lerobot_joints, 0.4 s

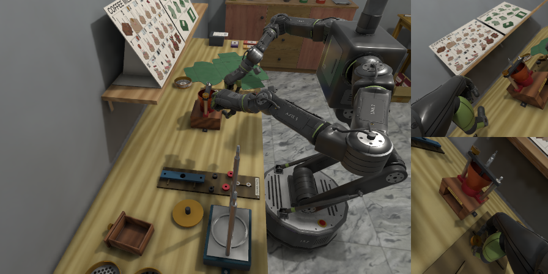R joints 80 50 -100 116 42 -56 64, 475 -143 69, 0 0 -100, 95 32 0, 11, tips 15 27 124, 16 63 125, 6 43 65, -10 41 58, -22 40 53. L joints 75 74 -82 123 41 -28 46, 511 212 218, 44 -24 -87, -76 41 -50, 12, tips 17 -27 106, 18 -66 108, 6 -44 74, -10 -40 66, -22 -39 60. Torso joints 361. Base. Camera 448 977 760, 11 -74 -66, -99 -14 0
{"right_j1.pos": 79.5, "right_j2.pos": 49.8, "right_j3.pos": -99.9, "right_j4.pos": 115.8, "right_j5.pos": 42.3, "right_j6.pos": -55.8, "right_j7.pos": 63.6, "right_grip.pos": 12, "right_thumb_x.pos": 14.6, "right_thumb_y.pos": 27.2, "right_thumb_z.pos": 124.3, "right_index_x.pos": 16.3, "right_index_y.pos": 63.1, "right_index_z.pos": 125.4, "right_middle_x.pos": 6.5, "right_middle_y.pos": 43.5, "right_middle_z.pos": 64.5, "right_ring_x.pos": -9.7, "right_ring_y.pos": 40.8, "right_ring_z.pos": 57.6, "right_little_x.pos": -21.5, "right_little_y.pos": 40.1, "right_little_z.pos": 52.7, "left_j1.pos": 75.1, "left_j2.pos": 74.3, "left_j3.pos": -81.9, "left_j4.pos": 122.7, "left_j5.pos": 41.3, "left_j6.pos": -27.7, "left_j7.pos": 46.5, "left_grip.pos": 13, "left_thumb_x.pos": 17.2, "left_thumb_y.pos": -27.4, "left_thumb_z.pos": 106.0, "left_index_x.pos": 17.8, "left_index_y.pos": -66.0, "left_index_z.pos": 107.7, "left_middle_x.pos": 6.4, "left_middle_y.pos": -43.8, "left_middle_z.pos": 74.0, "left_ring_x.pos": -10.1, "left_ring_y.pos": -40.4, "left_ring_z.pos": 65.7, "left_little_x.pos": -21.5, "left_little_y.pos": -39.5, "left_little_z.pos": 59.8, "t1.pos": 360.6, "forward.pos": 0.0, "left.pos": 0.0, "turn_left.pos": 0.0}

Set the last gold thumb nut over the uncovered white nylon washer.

{"right_j1.pos": 90.9, "right_j2.pos": 49.4, "right_j3.pos": -95.7, "right_j4.pos": 117.1, "right_j5.pos": 57.6, "right_j6.pos": -62.2, "right_j7.pos": 57.4, "right_grip.pos": 0, "right_thumb_x.pos": 16.7, "right_thumb_y.pos": 42.1, "right_thumb_z.pos": 120.3, "right_index_x.pos": 18.1, "right_index_y.pos": 48.6, "right_index_z.pos": 120.5, "right_middle_x.pos": 6.5, "right_middle_y.pos": 44.5, "right_middle_z.pos": 63.2, "right_ring_x.pos": -9.7, "right_ring_y.pos": 41.8, "right_ring_z.pos": 56.5, "right_little_x.pos": -21.4, "right_little_y.pos": 40.9, "right_little_z.pos": 51.9, "left_j1.pos": 75.2, "left_j2.pos": 74.3, "left_j3.pos": -81.9, "left_j4.pos": 122.6, "left_j5.pos": 41.5, "left_j6.pos": -27.7, "left_j7.pos": 46.4, "left_grip.pos": 13, "left_thumb_x.pos": 17.2, "left_thumb_y.pos": -27.4, "left_thumb_z.pos": 106.0, "left_index_x.pos": 18.1, "left_index_y.pos": -65.9, "left_index_z.pos": 107.6, "left_middle_x.pos": 6.4, "left_middle_y.pos": -43.8, "left_middle_z.pos": 74.1, "left_ring_x.pos": -10.2, "left_ring_y.pos": -40.6, "left_ring_z.pos": 65.3, "left_little_x.pos": -21.3, "left_little_y.pos": -39.5, "left_little_z.pos": 59.9, "t1.pos": 360.2, "forward.pos": -0.1, "left.pos": 0.0, "turn_left.pos": 0.0}
